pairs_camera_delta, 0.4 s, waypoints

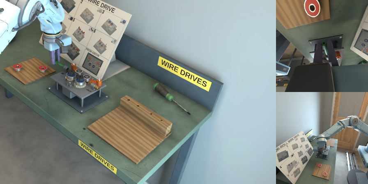R -331 -124 1166, -9 83 55, 62 -39 68, 12. Base. Camera 707, 14 -80 -59

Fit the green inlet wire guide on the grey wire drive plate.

position x=+5 y=+1 z=-1 grip=-12 | base forward=+0 left=+0 turn_left=+0.0
